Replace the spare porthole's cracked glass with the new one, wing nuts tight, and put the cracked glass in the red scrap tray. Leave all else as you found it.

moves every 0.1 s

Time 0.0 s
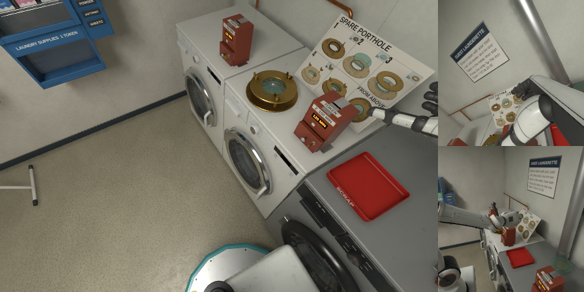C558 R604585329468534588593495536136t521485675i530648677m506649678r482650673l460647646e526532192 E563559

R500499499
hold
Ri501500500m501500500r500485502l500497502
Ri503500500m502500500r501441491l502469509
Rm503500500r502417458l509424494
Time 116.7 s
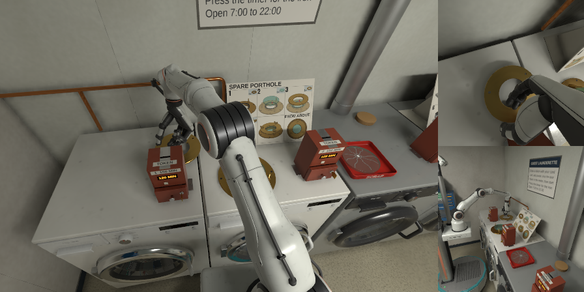C545 R442661407451573452557569545046t521533676i533600678m509600678r486557594l470556585e505571328 E494546

hold
hold
R501499499
hold
hold
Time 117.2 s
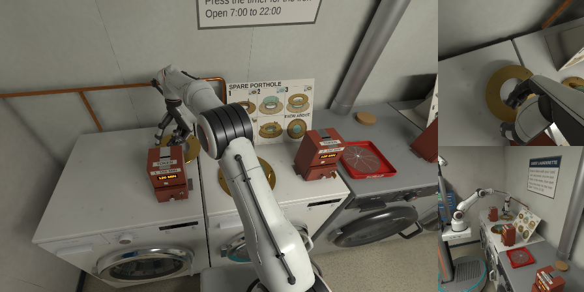C545 R442661407450572452557569544046t521533676i533600678m509600678r486557594l470556585e505571329 E494546

R502498499
hold
hold
hold
R501509500
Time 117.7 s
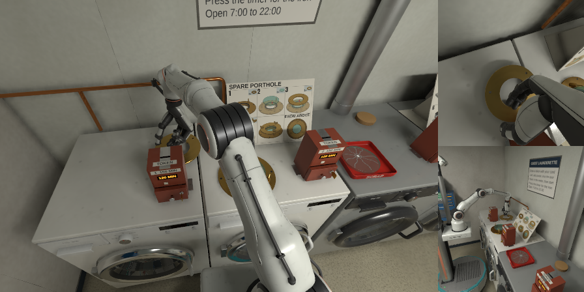C545 R442661407450572452557569544046t521533676i533600678m509600678r486557594l470556585e505571329 E494546

R501519500
R501525499
R501522499
R499517497
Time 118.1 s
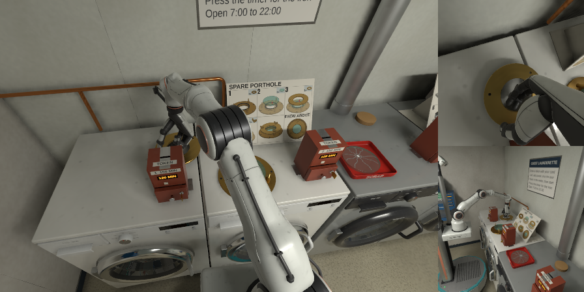C545 R442670407450572451557569544046t521533676i533600678m509600678r486557594l470556585e504574330 E494546

R496511495
R495506494
R495504493
R494502492
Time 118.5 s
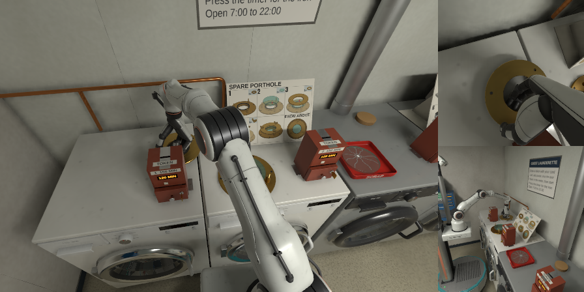C545 R440674405450572451557569544046t521533676i533600678m509600678r486557594l470556585e503574330 E494546

R493500492
R493500492
R494501493m500501499
R497501495
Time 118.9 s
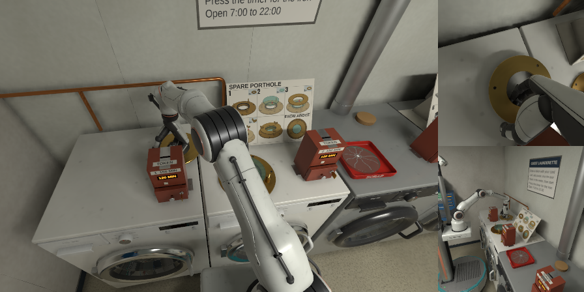C545 R437675403450572452557569545046t521533676i533600678m509599678r486557594l470556585e501573328 E494546

Rm500502500
R501500498
Rm500503501
Rt500502500i500498500m500500501
Rt500508500i500492500m500493500
Rt500511500i500489500m500489500
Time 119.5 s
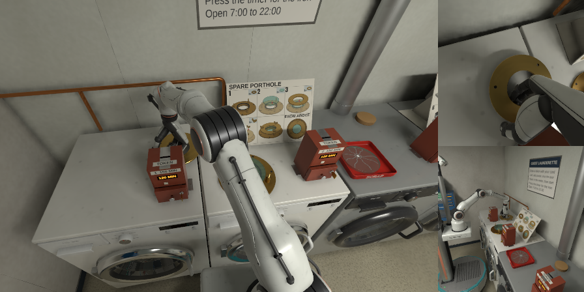C545 R436675402450572452557569545041t521535676i533598678m509597678r486557594l470556585e501573328 E494546

Rt500510500i500501500m500488500
Rt500510500m500493500
Rt500499500i500496499m500499499
Rt501507497i499488498m499495497r500500497l500500498
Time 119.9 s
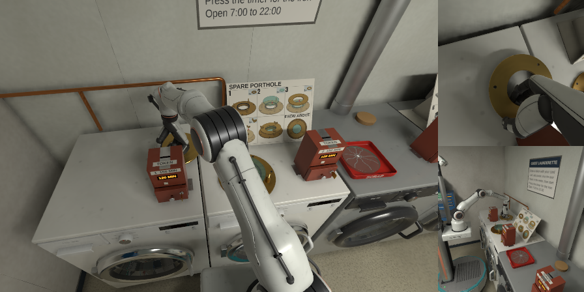C545 R436675402450572452557569544025t522547676i534596678m509590679r486557594l470556585e501573328 E494546

Rt502518493i498483497m499489495r500500496l500500496
Rt503528489i498482495m499484493r500500496l501500496
Rt502520492i498484495r500500496l501501496
Rt502518494i498483495m499484493r500500496l501501496
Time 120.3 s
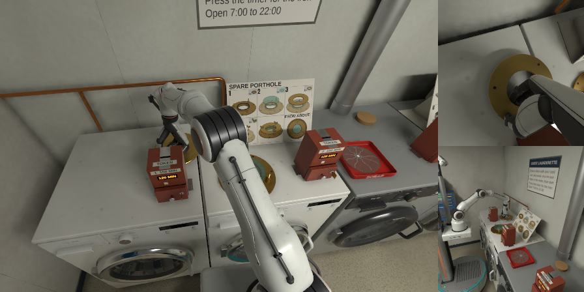C545 R436676402450571451557570544009t523558672i533589677m509587677r486557589l470556580e501573328 E494546

Rt502517494r500500496
Rr500501496l500501497
Rr499501496l500501497
Rr499501496l500501497
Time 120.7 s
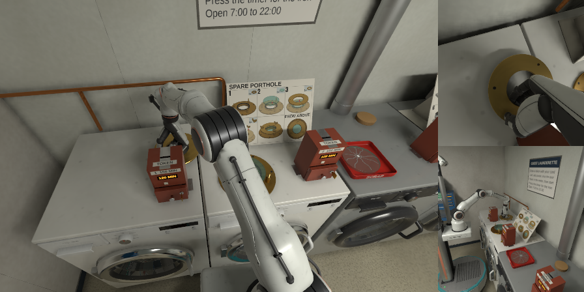C545 R436676401449571451556571543009t522558672i533589677m508587678r486557584l470558575e502573328 E494546

hold
Rr500502498l500501498
R501494500503500497500
R500493499504500496500
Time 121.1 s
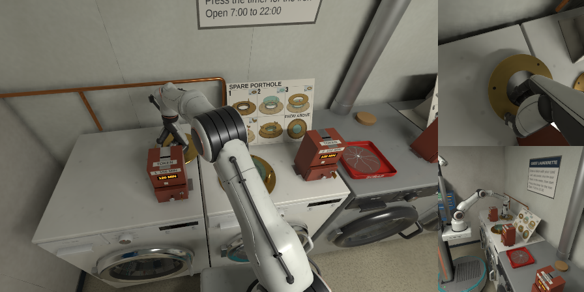C545 R436676401449571451557570543009t522558672i533589677m508587678r486559581l469559573e501573328 E494546

R500490499505499495500r499502499
R500488499505499495500
R501485500505500495500t502515494i497481494m499483491
R502483500504500495500
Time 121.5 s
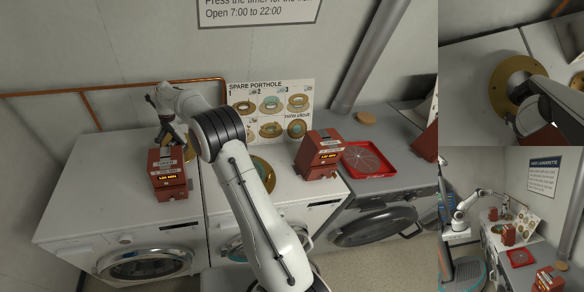C546 R436673401452574453559567546011t522558672i534592679m508588679r485561580l469559573e501571326 E494546

R504476501504500495500t503517493i497480494m499484492r500501499
R503476501503500496500
R503483501
hold
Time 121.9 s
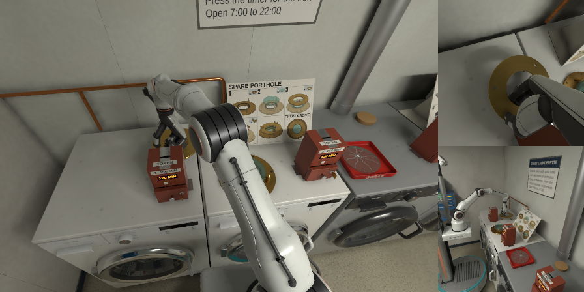C545 R436667402453575454560566546011t522559672i534593679m508588679r486561580l469559572e501570325 E494546

hold
R502494500
R502491501504500496500
R502481504505502496500
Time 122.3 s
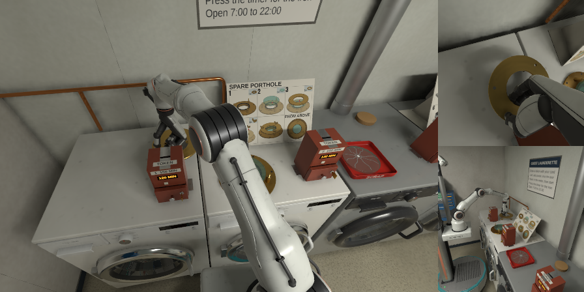C546 R436667401453575454560566546011t522559672i534593679m508589679r486561580l469559572e501570325 E494546

R502468508505505496500
R506453512504508496500
R511445513503510496500
R520444511503512497500
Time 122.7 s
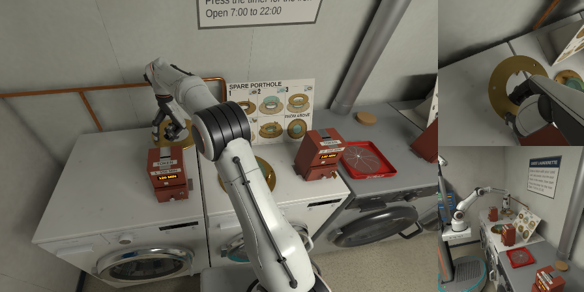C546 R437651407448575460565565539011t522559672i534594679m508589679r486561580l469559572e503568325 E494546

R527447507503513497500
R537451503503515498500
R544457500503516498500
R550467495502516497500
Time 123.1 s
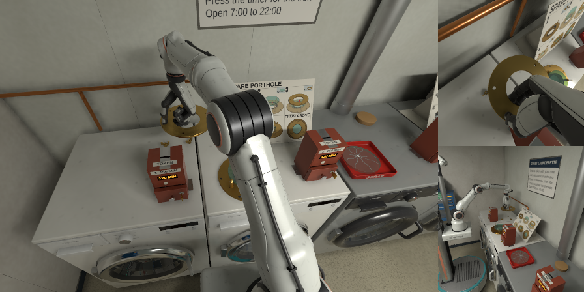C545 R450632410439574474570567525011t522559672i534594679m508589679r486561580l469559572e512557319 E494546

R553474492501517497500
R556482487501518497500
R557489485501518496500
R557497482501517496500
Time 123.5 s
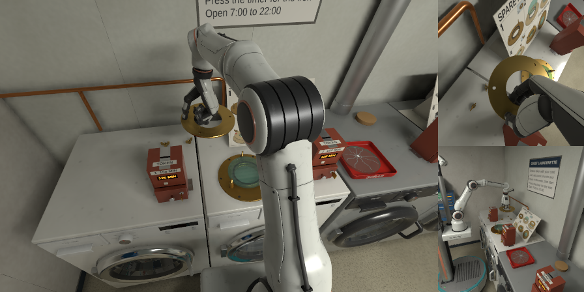C545 R473626406432572491572569505011t522559672i534594679m508589679r486561580l469559572e524545306 E494546

R554503481500516496500
R552511478500516496500
R548517477500516496500
R543525476499515495500
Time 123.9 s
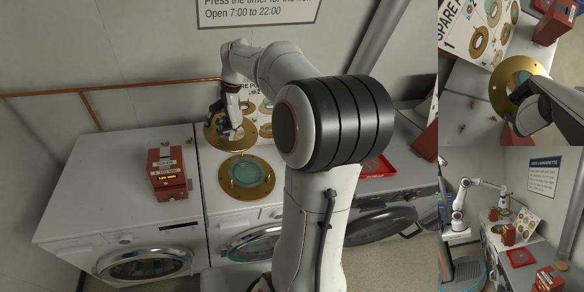C545 R494632399429570509569571487011t522559672i534594679m508589679r486561580l469559572e532537293 E494546

R540531475498514495500
R532535476498513495500
R526538476499511495500
R517534480498508495500
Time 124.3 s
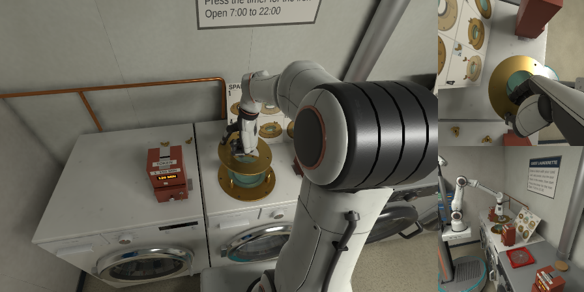C545 R508649390432569523564572474011t522559672i534594679m508589679r486561580l469559572e536535286 E494546

R511526484498506495500
R506512491
R503500495
hold
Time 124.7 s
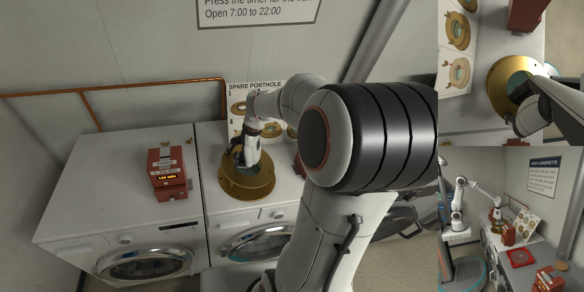C545 R511657387433569528562573470012t522559671i534595679m508589679r486561580l469559572e536535285 E494546

hold
R502498500496499494500
R504500502496499494500
R504501503496499494500
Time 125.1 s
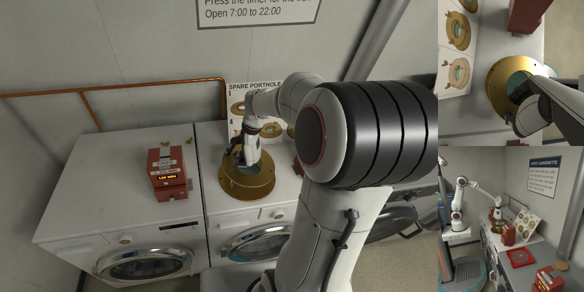C545 R511658388434571525564571469012t522559671i534595679m508589679r486561580l469559572e536535288 E494546

R503501501
R502501499
R502500499498500495500
R502499498
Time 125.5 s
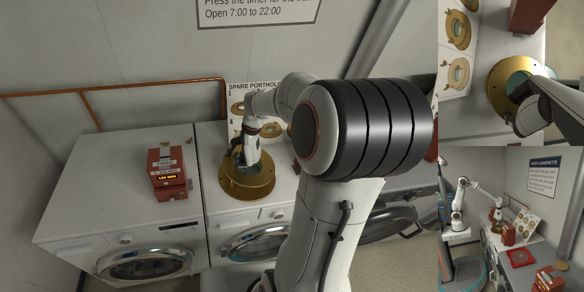C545 R512660388435572524565570469012t522559671i534595679m508589679r486561580l469559572e536536290 E494546

hold
R501495498497500495500
R502494498496500494500
R502495498
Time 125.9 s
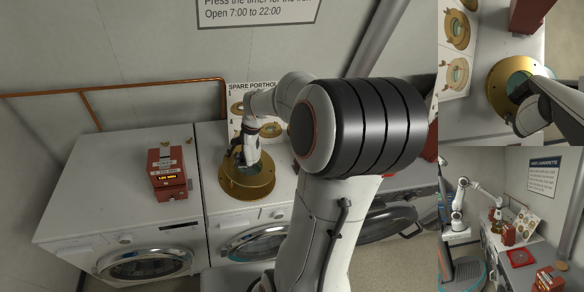C545 R512660388435573523565568468012t522559671i534595679m508589679r486561580l469559572e536537291 E494546

R501496498497500495500
R501496498
R501495498497500495500
hold
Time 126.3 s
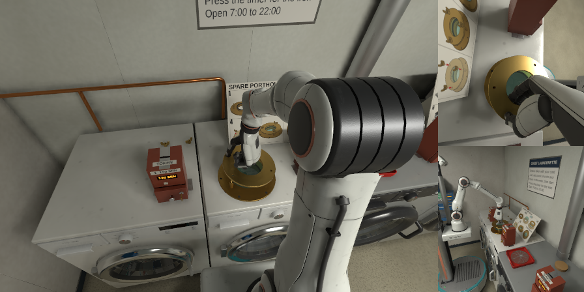C545 R512660388436574522566567466012t522559671i534595679m508589679r486561580l469559572e535537292 E494546

hold
hold
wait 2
R501496497
hold
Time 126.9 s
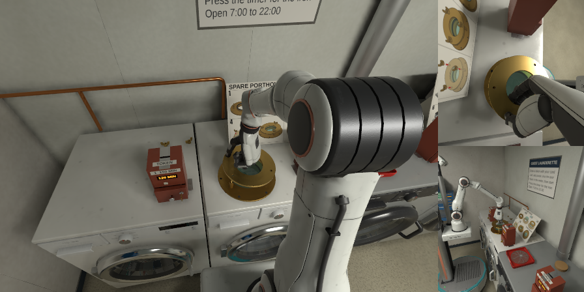C545 R512661388436574522566567466012t522559672i534595679m508589679r486561580l469559572e535537292 E494546

hold
hold
R501497499
R500498499
